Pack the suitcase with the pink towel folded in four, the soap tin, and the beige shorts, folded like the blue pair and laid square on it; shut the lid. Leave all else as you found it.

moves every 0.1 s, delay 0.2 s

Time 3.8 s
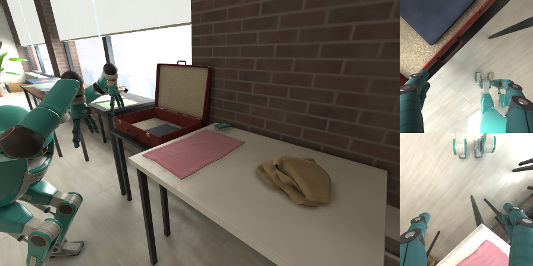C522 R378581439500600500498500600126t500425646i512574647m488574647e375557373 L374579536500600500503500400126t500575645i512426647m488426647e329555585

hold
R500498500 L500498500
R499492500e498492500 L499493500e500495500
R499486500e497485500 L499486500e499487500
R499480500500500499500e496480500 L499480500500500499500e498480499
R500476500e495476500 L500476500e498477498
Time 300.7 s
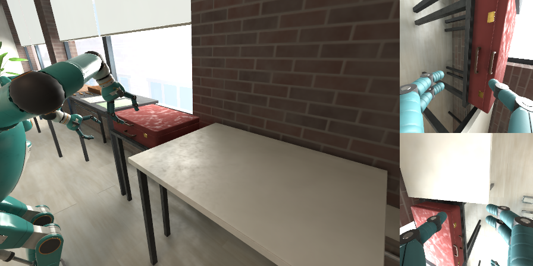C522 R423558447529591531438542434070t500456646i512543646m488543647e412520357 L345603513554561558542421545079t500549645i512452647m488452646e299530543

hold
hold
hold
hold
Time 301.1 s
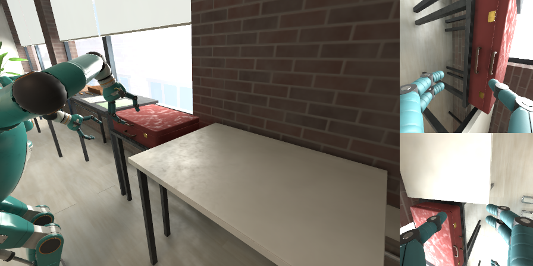C522 R424559448528591531438542434070t500456646i512543646m488543647e412520357 L345604513554561558542421545079t500549645i512452647m488452646e299530543

hold
hold
hold
hold
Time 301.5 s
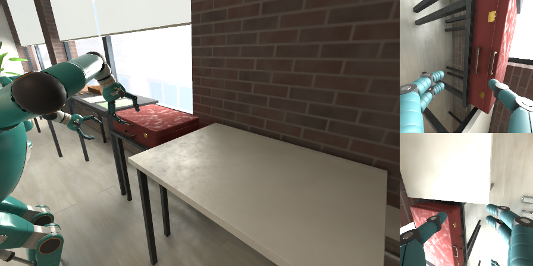C522 R424559448528591531438542434070t500456646i512543646m488543647e412520357 L345604513554561558542421545079t500549645i512452647m488452646e299530543

hold
hold
hold
hold
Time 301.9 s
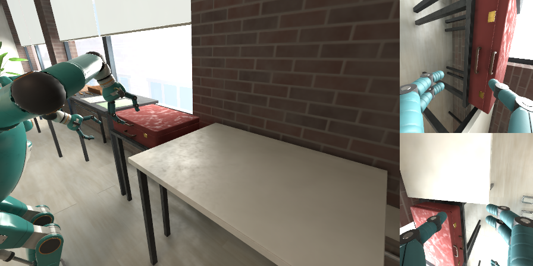C522 R424559448528591531438542434070t500456646i512543646m488543647e412520357 L345604513554561558542421545079t500549645i512452647m488452646e299530543

hold
hold
hold
hold
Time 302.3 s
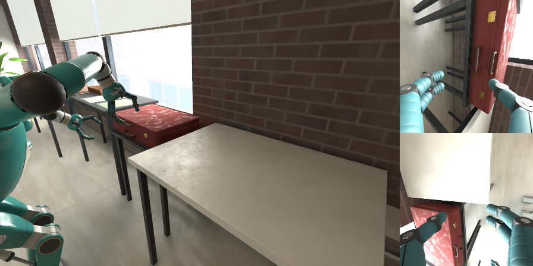C522 R424559448528591531438542434070t500456646i512543646m488543647e412520357 L345604513554561558542421545079t500549645i512452647m488452646e299530543

done
